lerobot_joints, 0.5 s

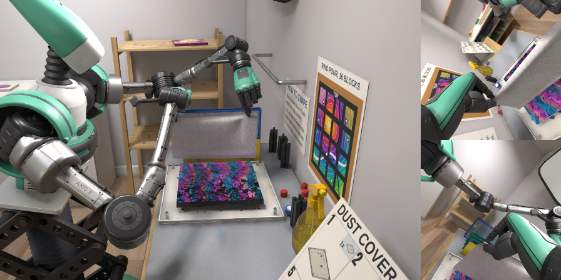R joints 65 28 -46 123 87 -57 -13, 377 111 263, 1 55 -84, 1 84 55, 0, tips 15 30 125, 18 43 123, 6 45 63, -10 43 56, -22 42 51. L joints 90 31 -47 75 93 -90 -60, 608 108 264, 26 -3 -97, 10 99 0, 0, tips 13 -40 125, 16 -53 126, 6 -45 62, -10 -43 56, -22 -42 51. Torso joints 177. Base. Camera 443 -943 613, 4 92 -39, 100 -5 -2
{"right_j1.pos": 65.4, "right_j2.pos": 28.4, "right_j3.pos": -46.0, "right_j4.pos": 123.1, "right_j5.pos": 86.6, "right_j6.pos": -56.5, "right_j7.pos": -12.6, "right_grip.pos": 0, "right_thumb_x.pos": 14.6, "right_thumb_y.pos": 29.8, "right_thumb_z.pos": 124.7, "right_index_x.pos": 17.9, "right_index_y.pos": 43.4, "right_index_z.pos": 123.0, "right_middle_x.pos": 6.0, "right_middle_y.pos": 45.3, "right_middle_z.pos": 62.7, "right_ring_x.pos": -10.2, "right_ring_y.pos": 43.0, "right_ring_z.pos": 55.8, "right_little_x.pos": -21.9, "right_little_y.pos": 41.8, "right_little_z.pos": 51.1, "left_j1.pos": 90.2, "left_j2.pos": 30.7, "left_j3.pos": -46.9, "left_j4.pos": 75.0, "left_j5.pos": 93.2, "left_j6.pos": -90.4, "left_j7.pos": -59.6, "left_grip.pos": 0, "left_thumb_x.pos": 12.9, "left_thumb_y.pos": -40.3, "left_thumb_z.pos": 125.4, "left_index_x.pos": 16.2, "left_index_y.pos": -53.2, "left_index_z.pos": 126.1, "left_middle_x.pos": 6.2, "left_middle_y.pos": -45.4, "left_middle_z.pos": 62.5, "left_ring_x.pos": -9.8, "left_ring_y.pos": -42.8, "left_ring_z.pos": 55.7, "left_little_x.pos": -21.9, "left_little_y.pos": -41.8, "left_little_z.pos": 51.1, "t1.pos": 177.4, "forward.pos": 0.0, "left.pos": 0.0, "turn_left.pos": 0.0}

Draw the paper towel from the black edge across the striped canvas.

{"right_j1.pos": 58.6, "right_j2.pos": 47.2, "right_j3.pos": -31.7, "right_j4.pos": 130.0, "right_j5.pos": 105.5, "right_j6.pos": -63.6, "right_j7.pos": -22.4, "right_grip.pos": 0, "right_thumb_x.pos": 16.7, "right_thumb_y.pos": 51.7, "right_thumb_z.pos": 117.6, "right_index_x.pos": 20.7, "right_index_y.pos": 28.4, "right_index_z.pos": 114.5, "right_middle_x.pos": 6.0, "right_middle_y.pos": 44.5, "right_middle_z.pos": 63.3, "right_ring_x.pos": -10.7, "right_ring_y.pos": 42.3, "right_ring_z.pos": 56.3, "right_little_x.pos": -21.5, "right_little_y.pos": 41.5, "right_little_z.pos": 51.6, "left_j1.pos": 93.5, "left_j2.pos": 18.8, "left_j3.pos": -53.0, "left_j4.pos": 73.7, "left_j5.pos": 88.8, "left_j6.pos": -84.1, "left_j7.pos": -50.0, "left_grip.pos": 0, "left_thumb_x.pos": 16.1, "left_thumb_y.pos": -55.1, "left_thumb_z.pos": 120.8, "left_index_x.pos": 18.7, "left_index_y.pos": -37.7, "left_index_z.pos": 120.4, "left_middle_x.pos": 6.2, "left_middle_y.pos": -44.6, "left_middle_z.pos": 63.1, "left_ring_x.pos": -9.9, "left_ring_y.pos": -43.0, "left_ring_z.pos": 55.4, "left_little_x.pos": -21.3, "left_little_y.pos": -41.0, "left_little_z.pos": 51.4, "t1.pos": 177.3, "forward.pos": 0.0, "left.pos": 0.0, "turn_left.pos": 0.0}
